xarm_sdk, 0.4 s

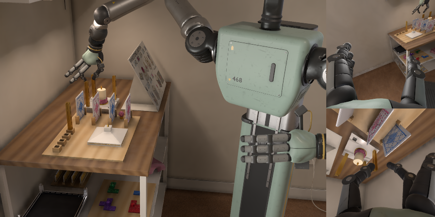R 182 -762 1024, -1 -33 -94, 97 -22 7, 28, tips 0 -23 145, 23 101 131, 0 22 147, -23 102 130. L 442 143 1118, 34 -92 -17, -90 -27 -35, 126, tips 0 76 145, 23 -74 147, 0 -74 147, -23 -74 147. Base. Camera 1161 422 1536, -73 -56 -40, -62 79 2
right.set_servo_cartesian([181.6, -762.1, 1023.6, 175.7, 19.0, 75.8])
right.set_gripper_position(187)
right.move_thumb(0.0, -23.1, 144.7)
right.move_index(23.0, 100.8, 130.8)
right.move_middle(0.0, 22.3, 146.5)
right.move_ring(-23.0, 102.3, 129.5)
left.set_servo_cartesian([441.5, 142.8, 1118.2, -116.3, -67.1, -135.3])
left.set_gripper_position(850)
left.move_thumb(0.0, 75.8, 144.9)
left.move_index(23.0, -74.1, 146.5)
left.move_middle(0.0, -74.1, 146.5)
left.move_ring(-23.0, -74.1, 146.5)
base.move(0.0, 0.0, 0.0)

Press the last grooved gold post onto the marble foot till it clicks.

right.set_servo_cartesian([279.3, -723.3, 1027.2, 176.1, 19.0, 100.1])
right.move_thumb(0.0, -23.6, 144.1)
right.move_index(23.0, 103.2, 128.5)
right.move_middle(0.0, 23.0, 145.8)
right.move_ring(-23.0, 102.2, 129.7)
left.set_servo_cartesian([441.8, 142.9, 1118.1, -116.1, -67.1, -135.5])
